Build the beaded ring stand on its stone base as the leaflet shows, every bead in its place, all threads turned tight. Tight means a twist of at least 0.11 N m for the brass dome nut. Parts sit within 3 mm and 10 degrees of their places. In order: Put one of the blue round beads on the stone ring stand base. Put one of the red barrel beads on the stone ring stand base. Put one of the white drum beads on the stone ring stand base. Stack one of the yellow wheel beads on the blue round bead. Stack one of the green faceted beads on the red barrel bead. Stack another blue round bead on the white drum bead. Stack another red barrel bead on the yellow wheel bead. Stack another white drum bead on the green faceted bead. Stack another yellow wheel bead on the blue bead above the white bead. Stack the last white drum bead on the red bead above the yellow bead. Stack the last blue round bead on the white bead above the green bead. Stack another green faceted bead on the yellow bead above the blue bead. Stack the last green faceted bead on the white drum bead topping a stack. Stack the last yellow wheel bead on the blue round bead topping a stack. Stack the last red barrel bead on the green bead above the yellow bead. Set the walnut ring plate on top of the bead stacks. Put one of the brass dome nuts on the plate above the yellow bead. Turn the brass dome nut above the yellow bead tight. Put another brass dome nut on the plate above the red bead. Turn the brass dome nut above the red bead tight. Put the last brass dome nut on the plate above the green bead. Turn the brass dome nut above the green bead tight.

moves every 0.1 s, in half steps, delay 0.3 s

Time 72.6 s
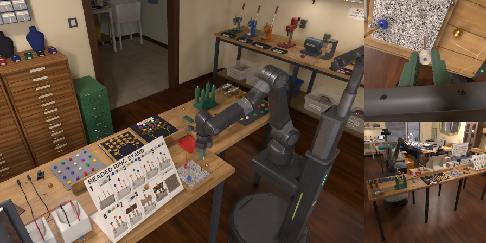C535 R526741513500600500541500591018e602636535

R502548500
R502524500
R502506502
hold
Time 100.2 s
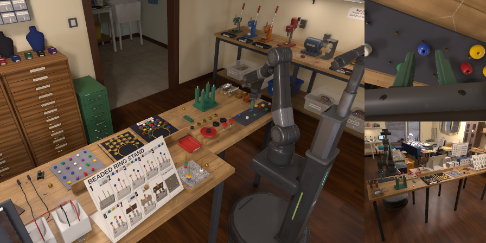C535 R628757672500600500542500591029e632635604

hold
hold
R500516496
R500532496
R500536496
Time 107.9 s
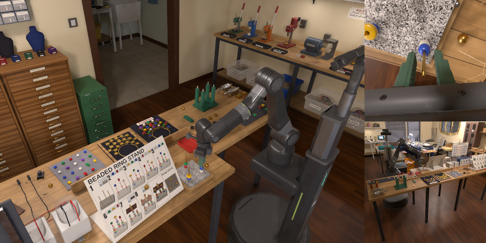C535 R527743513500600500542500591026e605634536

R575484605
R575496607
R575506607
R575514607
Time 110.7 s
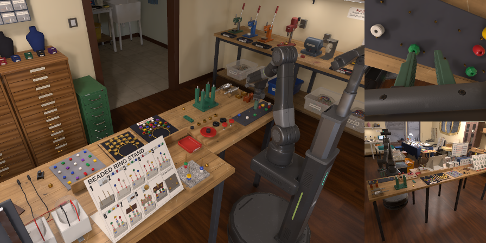C535 R638754672499600499542501591026e636634603

R516504522
hold
hold
hold
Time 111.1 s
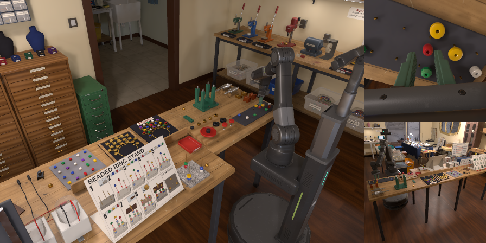C535 R646757684500600499542501591026e639639613

hold
R500498496
hold
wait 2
R499514494
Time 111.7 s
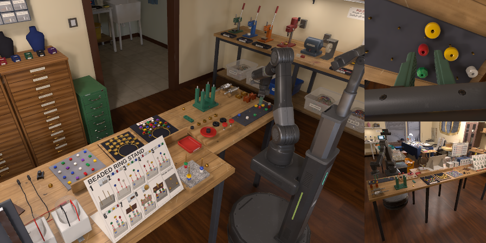C535 R646757684500600500542500591026e639639613

R497530494
R498534496
R500530496500500500487
R500516498
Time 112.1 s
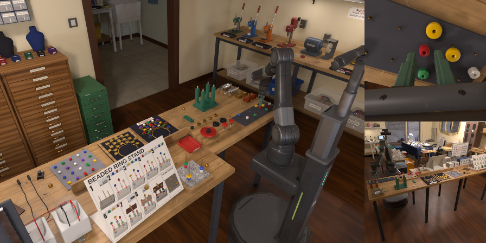C535 R646760684500600500542500591026e639640615

hold
hold
hold
hold
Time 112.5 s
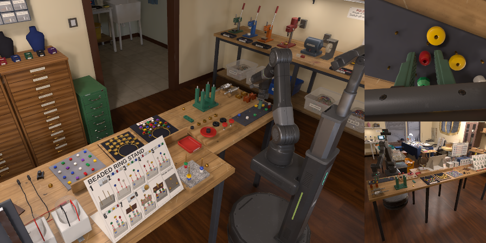C535 R646764684500600500542500591018e638641617

R500494496
R498468496
R493440489
R468440456
R442456421
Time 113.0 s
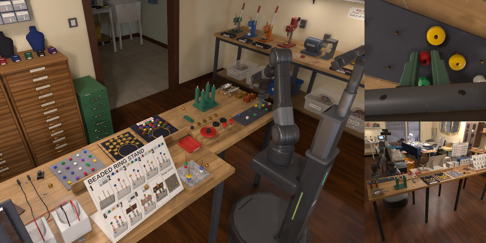C535 R646763684500600499542500591017e639640616

R428468402
R426476398
R426482400
R426482400
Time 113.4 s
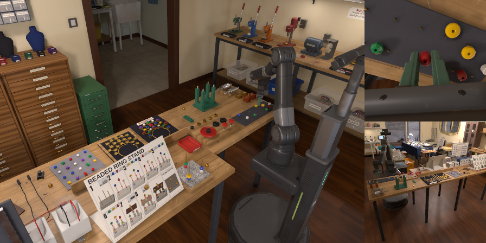C535 R637752672500600500542500591017e636632599

R426482398
R424482397
R424482397
R424480397
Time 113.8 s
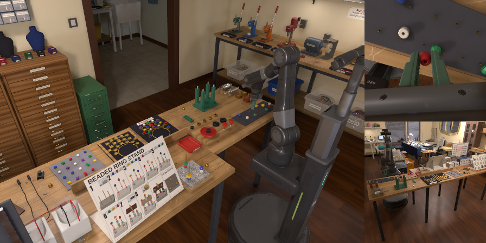C535 R618747647501600500542499591017e635626580

R426480400
R426482400
R424482399
R424482399
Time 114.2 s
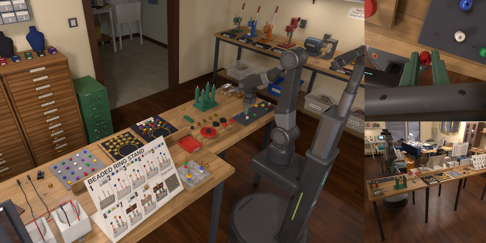C535 R604743627501600501542499591017e639624565

R424482399
R424482399
R424482399
R422482399
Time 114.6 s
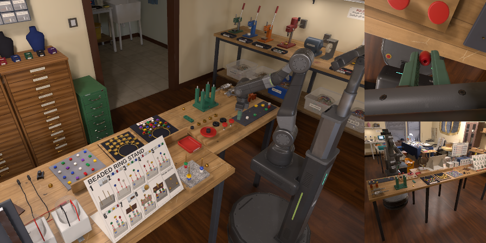C535 R587739605501600501542499591017e644623559

R422482399
R422482399
R424482399
R424482399
